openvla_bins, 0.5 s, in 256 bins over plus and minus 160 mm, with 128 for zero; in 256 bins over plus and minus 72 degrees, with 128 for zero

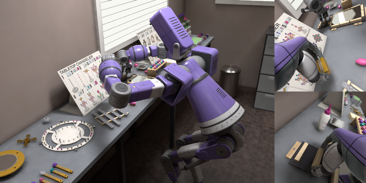R -98 -123 2029, -16 85 49, 47 -37 80, 37, tips 15 11 124, 15 82 126, 6 44 64, -10 42 58. L -147 -38 1597, 3 89 45, 15 44 -89, 40, tips 15 -17 124, 24 -72 125, 6 -72 125, -10 -43 56. Base. Camera 827, -3 -89 -45

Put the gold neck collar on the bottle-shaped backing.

127 132 131 129 128 129 57 128 128 128 128 128 128 128 128 128 128 128 128 128 128 128 128 128 128 66 128 128 128 128 128 128 128 128 128 128 128 128 128 128 128
